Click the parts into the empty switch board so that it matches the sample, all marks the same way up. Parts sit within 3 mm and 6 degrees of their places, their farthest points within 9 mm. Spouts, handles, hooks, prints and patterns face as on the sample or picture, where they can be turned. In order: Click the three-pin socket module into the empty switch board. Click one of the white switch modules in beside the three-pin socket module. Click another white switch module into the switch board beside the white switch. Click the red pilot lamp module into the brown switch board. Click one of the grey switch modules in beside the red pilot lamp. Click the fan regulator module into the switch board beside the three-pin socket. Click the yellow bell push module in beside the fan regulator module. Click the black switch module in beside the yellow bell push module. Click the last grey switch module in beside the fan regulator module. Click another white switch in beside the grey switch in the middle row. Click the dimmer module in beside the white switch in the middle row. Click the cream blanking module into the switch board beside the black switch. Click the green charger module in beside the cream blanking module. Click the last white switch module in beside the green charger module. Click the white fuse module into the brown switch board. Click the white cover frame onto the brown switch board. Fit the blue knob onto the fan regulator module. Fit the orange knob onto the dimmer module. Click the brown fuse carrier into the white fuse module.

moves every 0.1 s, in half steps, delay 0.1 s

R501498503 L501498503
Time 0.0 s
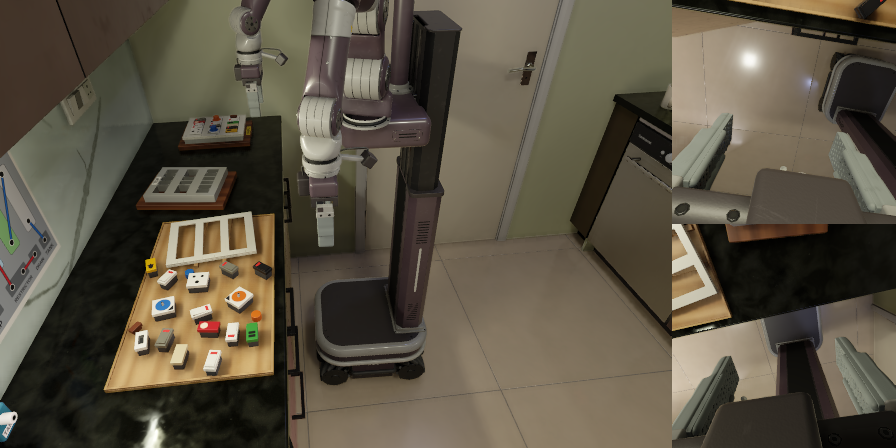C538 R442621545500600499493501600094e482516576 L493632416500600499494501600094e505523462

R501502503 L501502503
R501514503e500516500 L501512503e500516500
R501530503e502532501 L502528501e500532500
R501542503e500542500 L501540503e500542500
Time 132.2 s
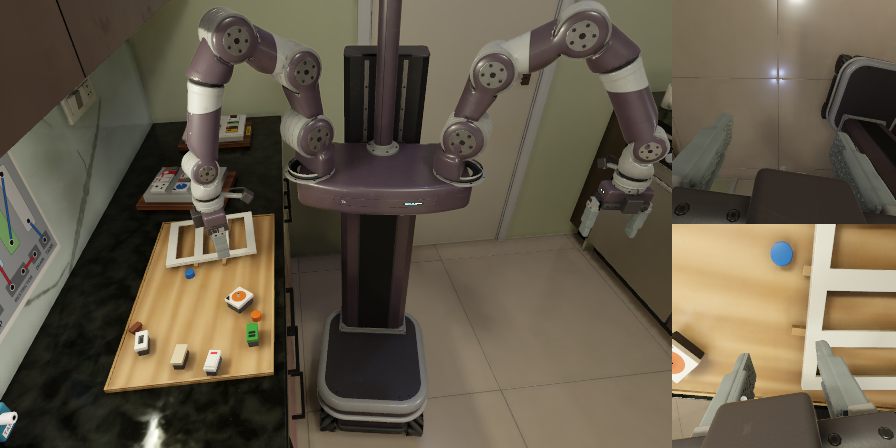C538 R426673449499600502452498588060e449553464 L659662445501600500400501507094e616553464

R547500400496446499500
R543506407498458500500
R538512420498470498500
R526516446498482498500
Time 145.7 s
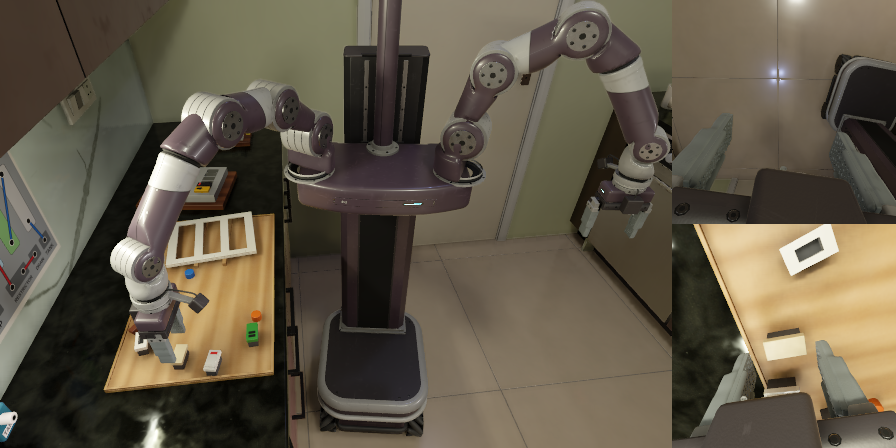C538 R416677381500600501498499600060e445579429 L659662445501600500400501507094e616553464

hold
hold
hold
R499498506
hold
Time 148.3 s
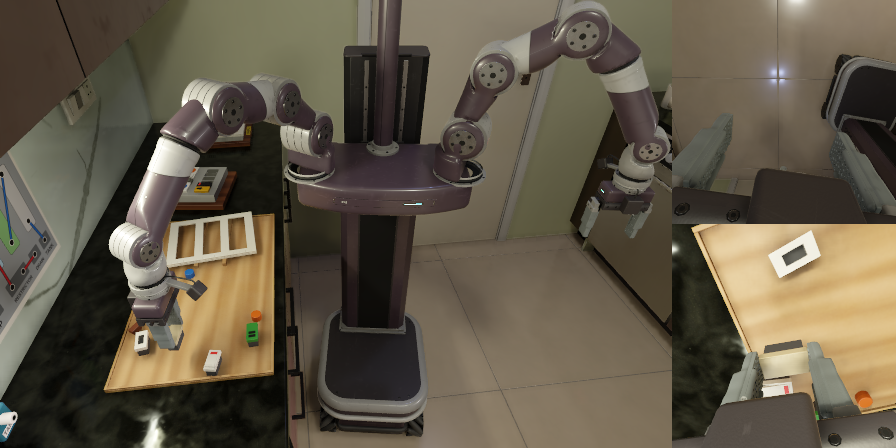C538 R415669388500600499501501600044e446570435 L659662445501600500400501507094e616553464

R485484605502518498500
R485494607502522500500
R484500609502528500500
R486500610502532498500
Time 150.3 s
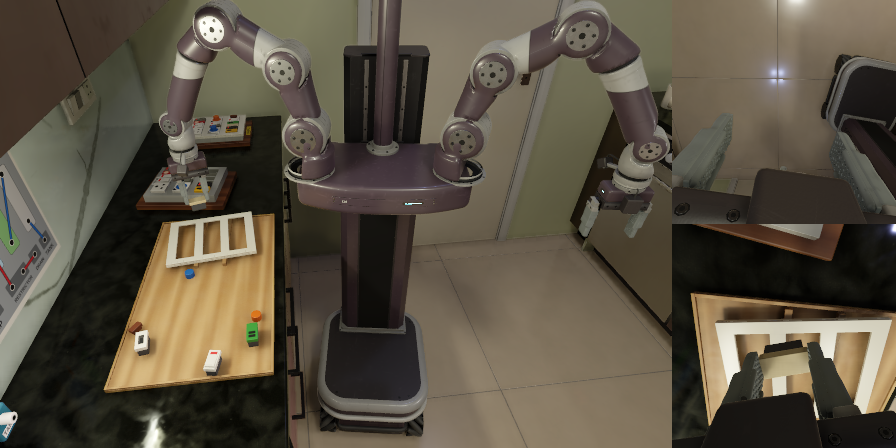C538 R399668501500600499593501536044e438553494 L659662445501600500400501507094e616553464

R485500607502534498500
R482500609502532498500
R484500609502530500500
R485502607502526500500
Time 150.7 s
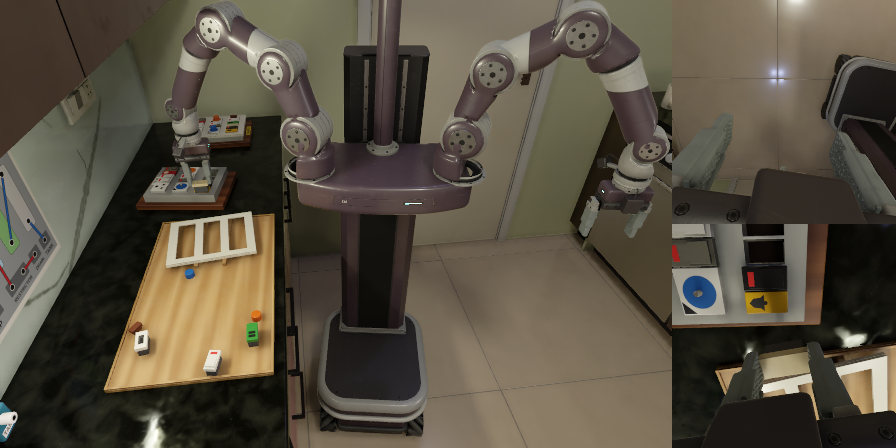C538 R396668524500600498599500511044e436557506 L659662445501600500400501507094e616553464

R487508595502518500500
R486512581504512501500
R490516553
R496516528502504500500
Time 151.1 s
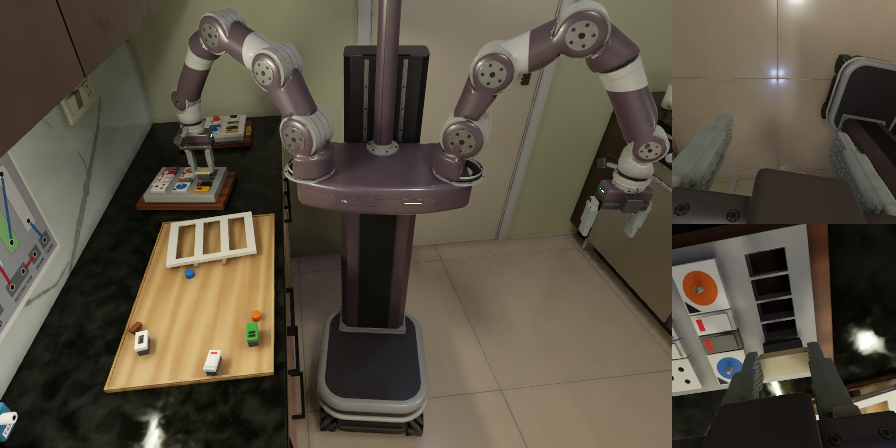C538 R393670544500600499600500499044e434562517 L659662446501600500400501507094e616553464

R498512510
hold
hold
hold
hold
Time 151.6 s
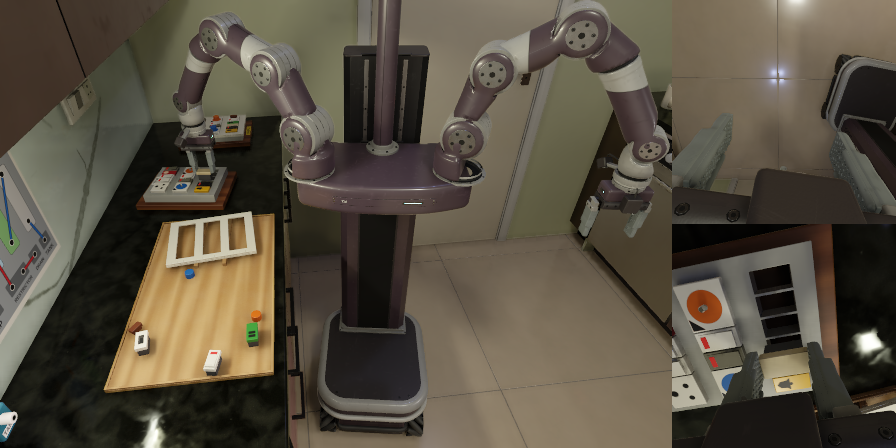C538 R392672546500600500600500498044e433565520 L659662445501600500400501507094e616553464

hold
R501500496
hold
R501498496
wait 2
R500508498
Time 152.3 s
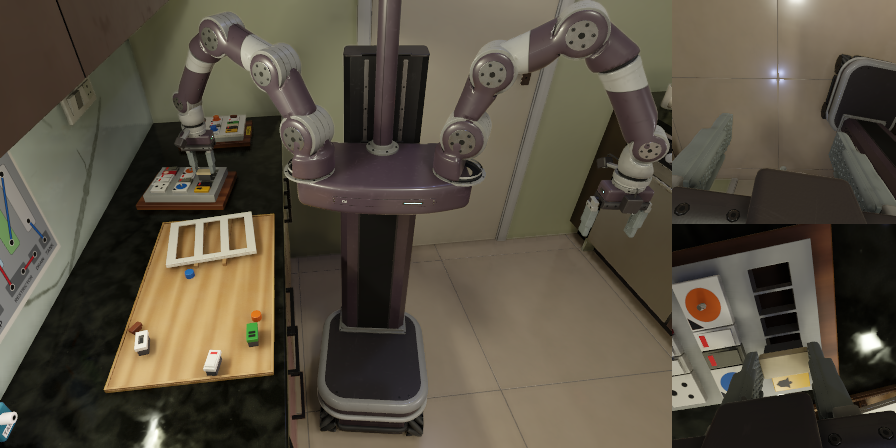C538 R393672545500600500600500498044e433565520 L659662445501600500400501507094e616553464

R498518498
R498520498
R500516498
R500508498
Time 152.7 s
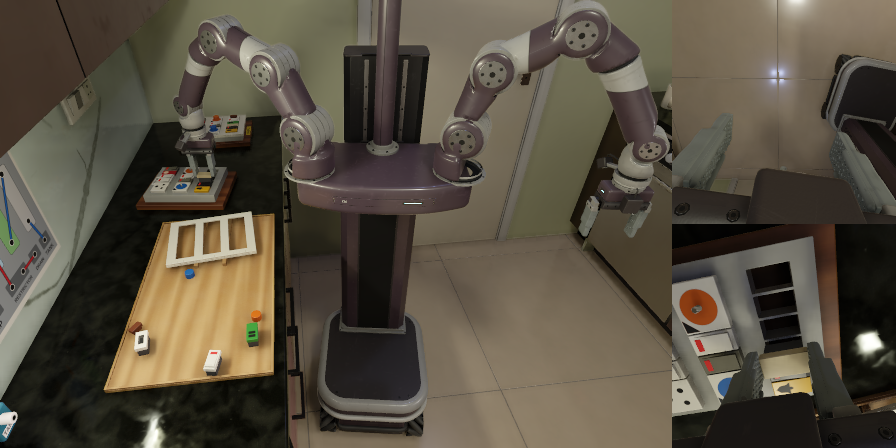C538 R392675545500600500600500498044e431567520 L659662446501600500400501507094e616553464

R500502498
hold
hold
R500508498
R500518498
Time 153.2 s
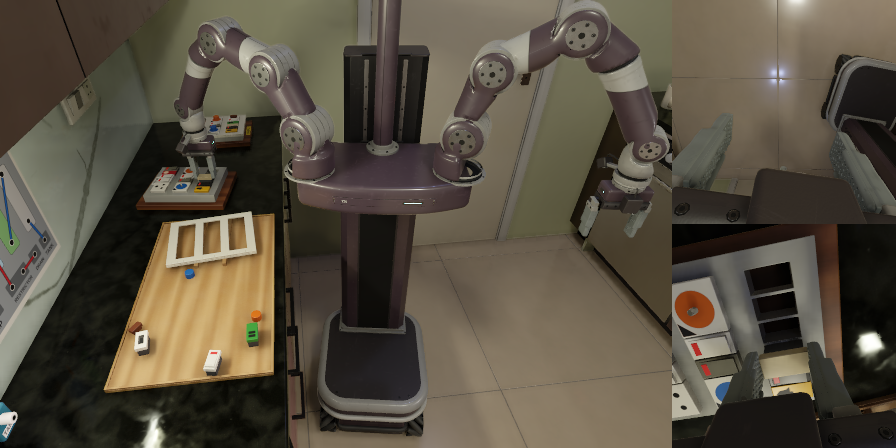C538 R392676545500600500600500498044e431567521 L659662446501600500400501507094e616553464

R500526498
R500532498
R500530498
R501534496
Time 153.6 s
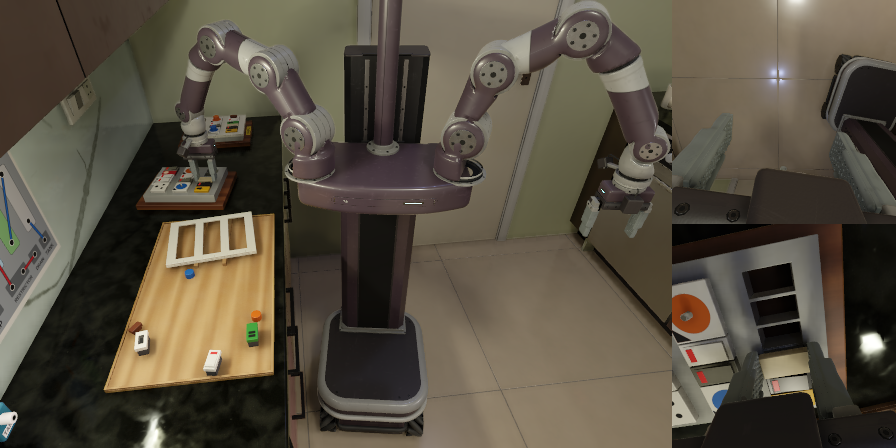C538 R392679545499600500600501498044e430570521 L659662445501600500400501507094e616553464

R501528496
R501524496
R501510496
R500498498
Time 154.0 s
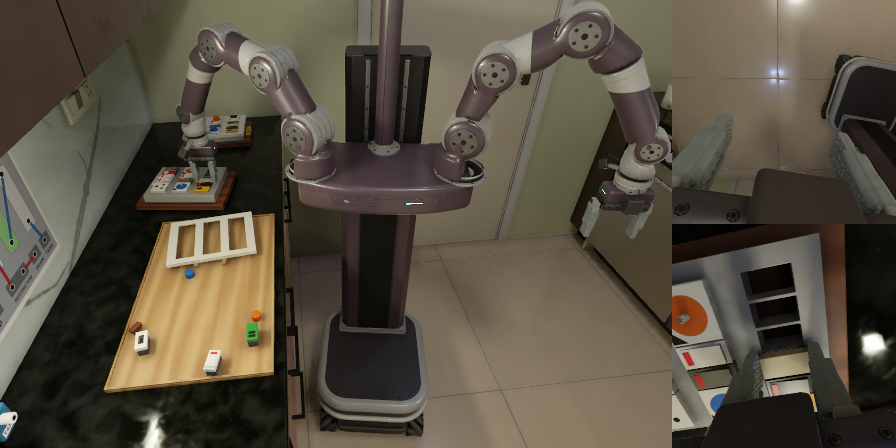C538 R392681545499600500600501498045e429571522 L659662445500600500400500507094e616553464

R500494498
hold
hold
R500494498500500498510
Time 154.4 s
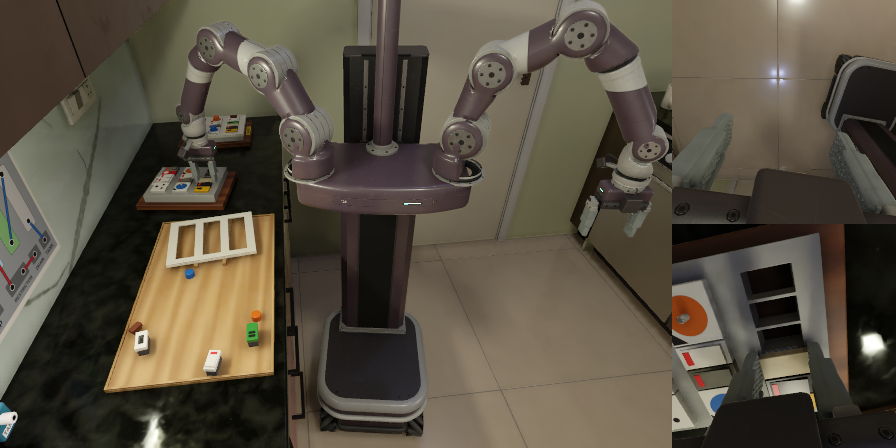C538 R392681545499600500600501498044e430570521 L658662446501600500400501507094e616553464

R500494498500500498509
hold
hold
R500498498
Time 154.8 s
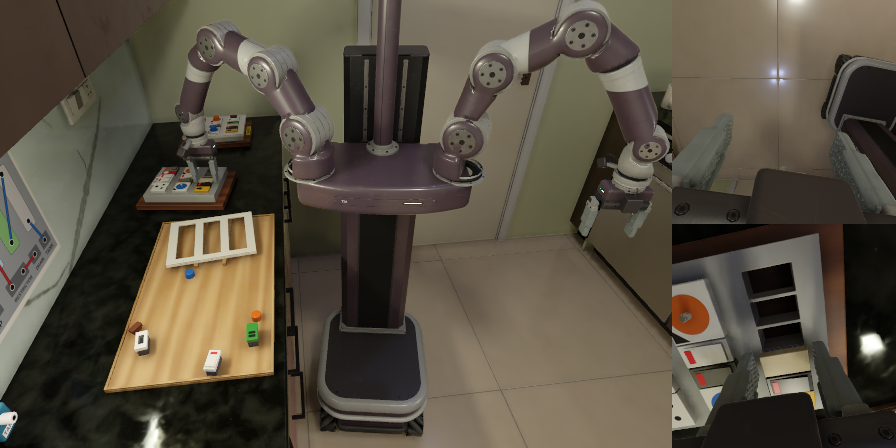C538 R392680545500600500600500498053e430570521 L659662445501600500400501507094e616553464

R503482497
R505466487500498500506
R519468453500496500500
R532478419500492500500
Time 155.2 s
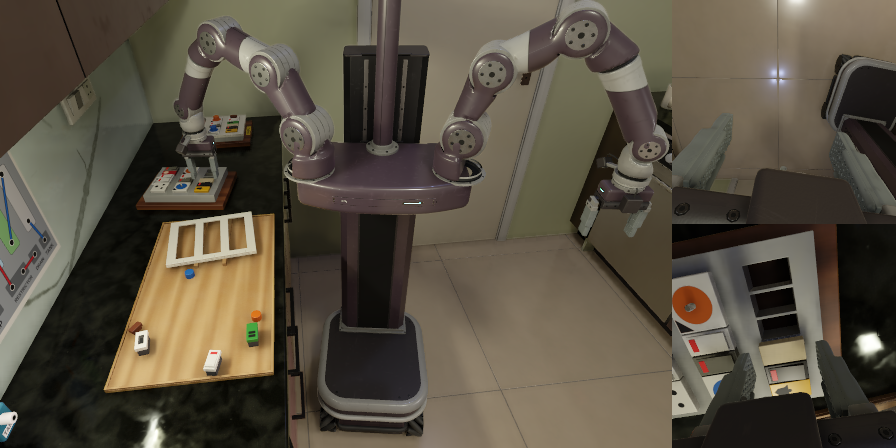C538 R393675543500600500600500499060e431567520 L658662446501600500400501507094e616553464

R538488404500486500500
R538496400498480500500
R538500400498472500500
R540500400498466500500
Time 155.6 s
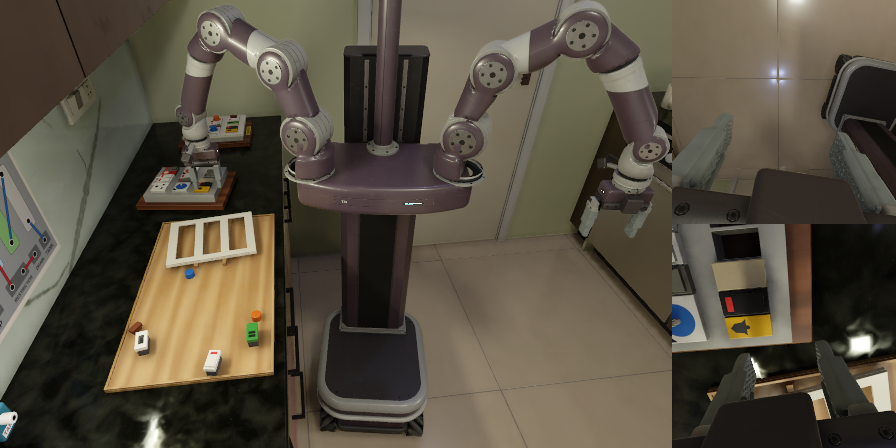C538 R402673520500600500599500514059e436558506 L659662445501600500400501507094e616553464

R540498400498462500500
R540498400498462498500
R539500398498460498500
R539500398498460500500
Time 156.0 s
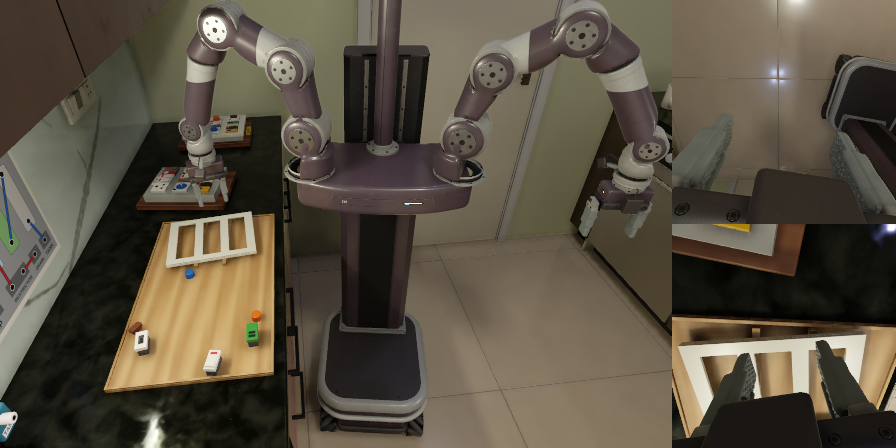C538 R410673501500600501593500538059e439554497 L659662445501600500400501507094e616553464

R538500400498460500500
R538500400498460500500
R538500400498460500500
R538500400498460500500
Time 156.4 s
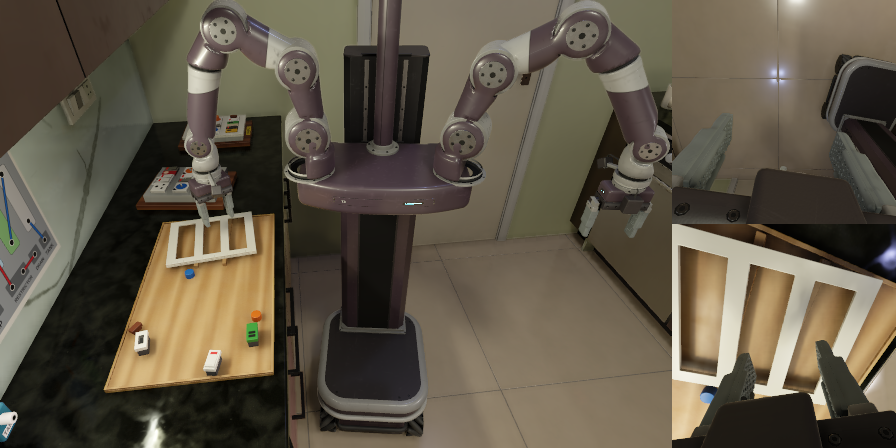C538 R418673479500600501577500564059e443552484 L659662445501600500400501507094e616553464

R538500400496460499500
R538500402496460499500
R538500402498460498500
R538500400498460498500
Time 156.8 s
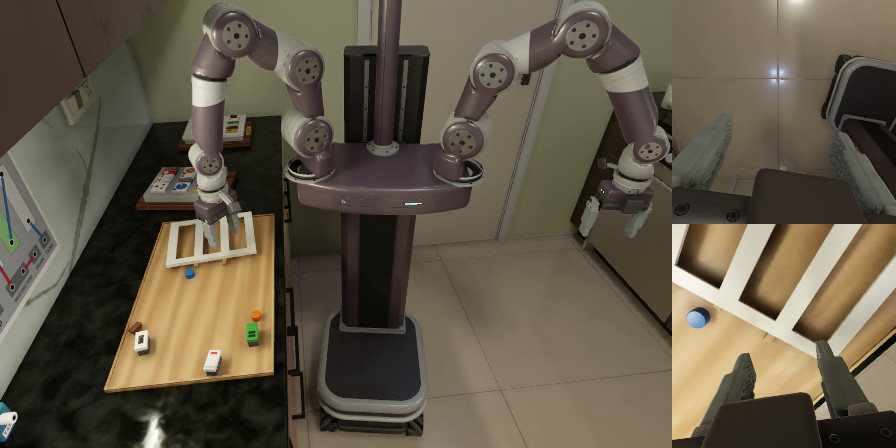C538 R428673455500600501552499586059e450552468 L659662445501600500400501507094e616553464

R539500398498460500500
R538500400496460499500
R536500399497460497500
R536500399498462498500
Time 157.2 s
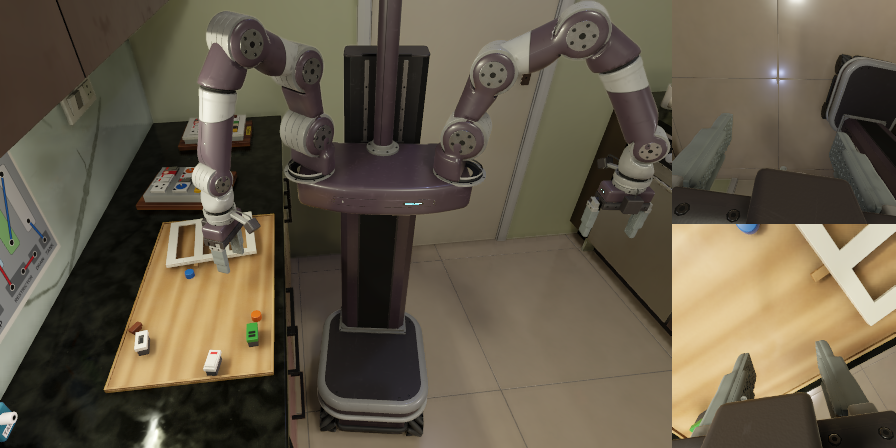C538 R436673433499600501524499597059e455553456 L659662445501600500400501507094e616553464

R536500399498462500500
R538500400496462499500
R538500400498466498500
R536502401498472498500
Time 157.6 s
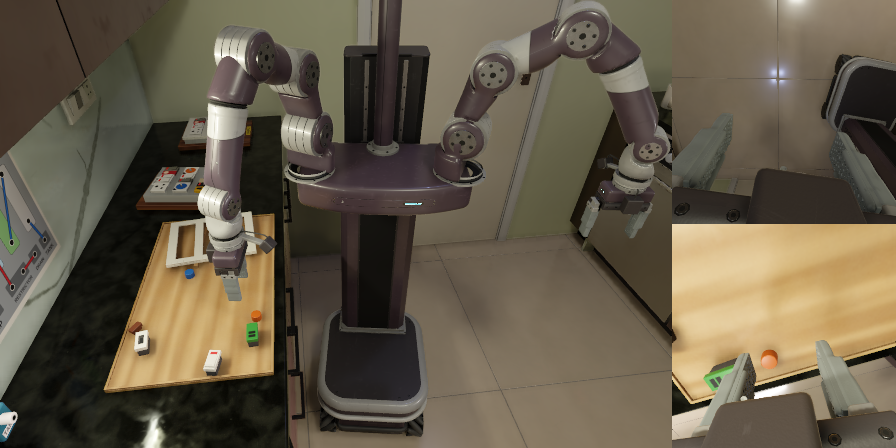C538 R444673414499600501500499600059e459556447 L659662445501600500400501507094e616553464

R532506409498480500500
R529512424498486500500
R519518451497492497500
R507518477497496497500
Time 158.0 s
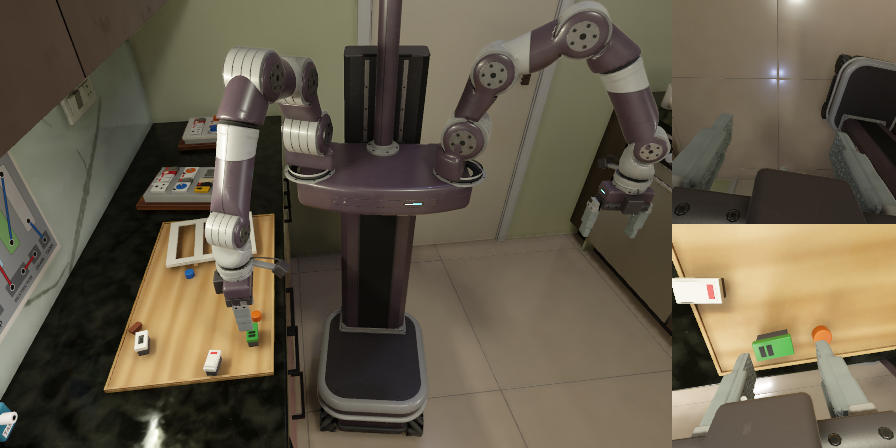C538 R451675396499600501486499599059e464562436 L659662445501600500400501507094e616553464

R502510492498498500500
R500504498
hold
hold
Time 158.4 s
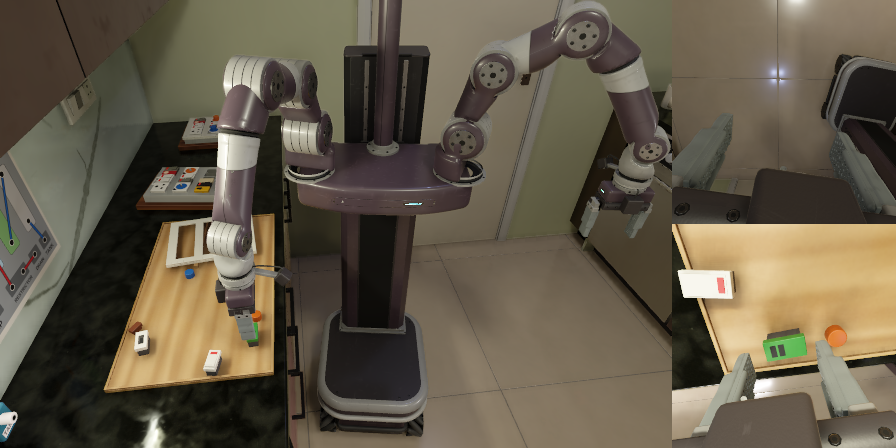C538 R452678394500600500485500599059e464565434 L659662445501600500400501507094e616553464

hold
hold
hold
R497498505
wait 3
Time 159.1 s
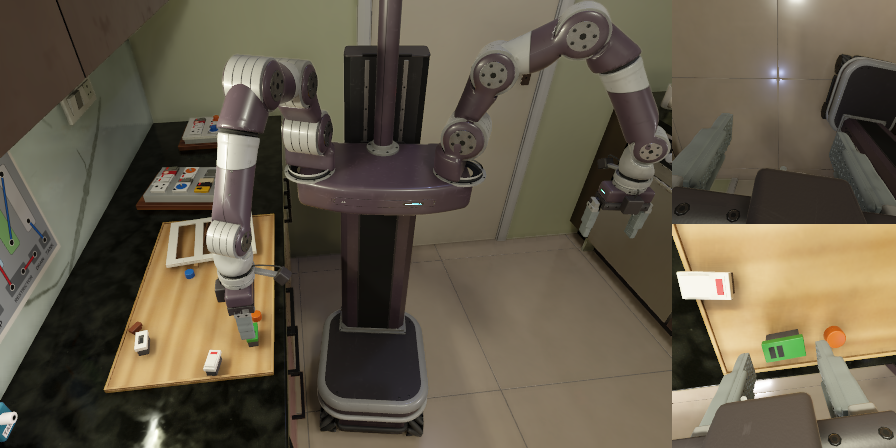C538 R451677395500600500485500599059e464564434 L659662445501600500400501507094e616553464

R500512502
R500524502
R500530502
R500528502
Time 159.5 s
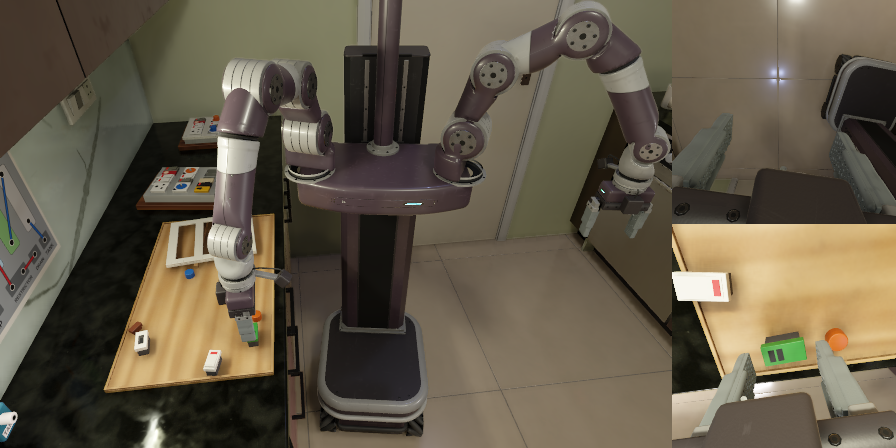C538 R451681395500600500485500599059e463567432 L659662445501600500400501507094e616553464

R500518502
R500506502
hold
R498500502500498500460
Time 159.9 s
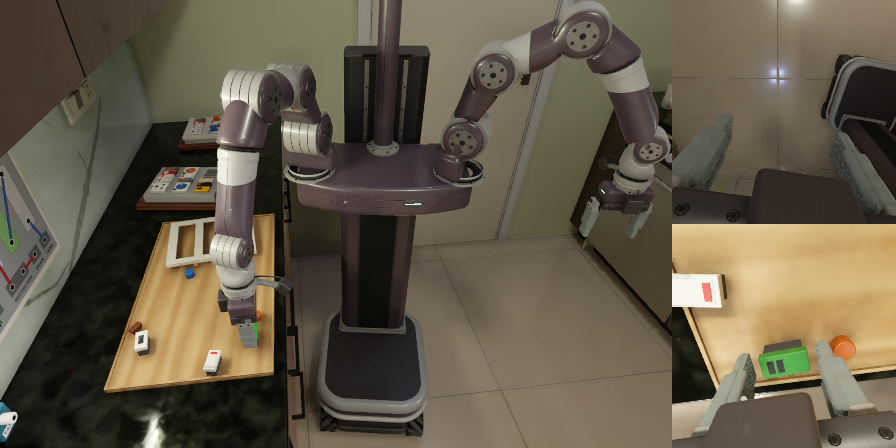C538 R451685395500600500485500599059e463569431 L659662445501600500400501507094e616553464

R498500502500498500460
R500498502500500500460
R499498504500500500490
R500496502498500500490
